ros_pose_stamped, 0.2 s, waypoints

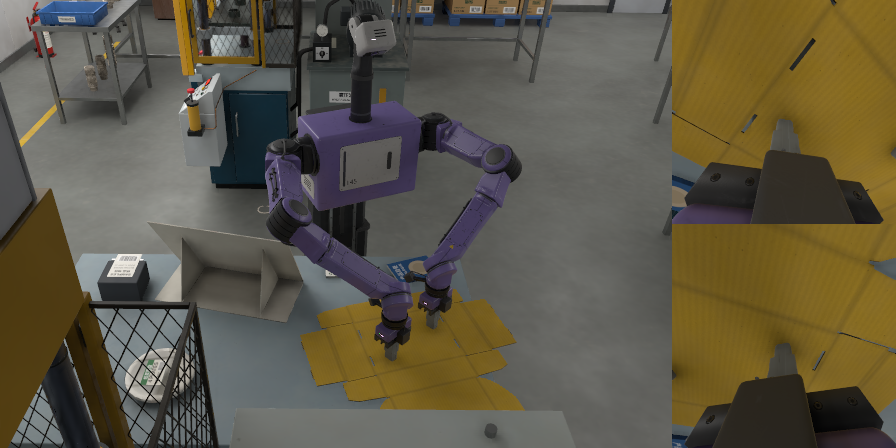R 523 -113 835, 0 0 -100, 36 -93 0, 0. L 460 55 835, 0 0 -100, 35 -94 0, 0. Base. Camera 1502 -722 2047, -75 34 -56, 40 92 1
right_pose: {position: {x: 0.5225, y: -0.1133, z: 0.8350}, orientation: {x: -0.983, y: -0.182, z: 0.001, w: 0.001}}
right_gripper: {position: 0.0000}
left_pose: {position: {x: 0.4600, y: 0.0552, z: 0.8350}, orientation: {x: -0.984, y: -0.180, z: -0.001, w: 0.000}}
left_gripper: {position: 0.0000}
base: {forward: 0.0000, left: 0.0000, turn_left: 0.000}

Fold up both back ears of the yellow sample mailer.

right_pose: {position: {x: 0.5284, y: -0.1099, z: 0.8309}, orientation: {x: -0.977, y: -0.213, z: 0.001, w: 0.001}}
left_pose: {position: {x: 0.4523, y: 0.0550, z: 0.8319}, orientation: {x: -0.978, y: -0.211, z: 0.003, w: 0.003}}
left_gripper: {position: 0.0004}
base: {forward: -0.0001, left: 0.0000, turn_left: 0.000}
